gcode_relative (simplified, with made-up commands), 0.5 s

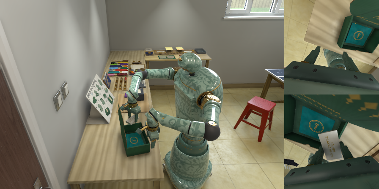R 540 8 145, 0 -2 -100, 58 -82 2, 50. L 500 291 182, 0 -17 -99, -1 -99 17, 72. Base. Camera 780 1081 990, -24 -83 -50, -96 28 0

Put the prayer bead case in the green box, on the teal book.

T1 G91 G1 X8.7 Y36.9 Z-44.9 A0.2 B-0.3 C-20.6 S44.0
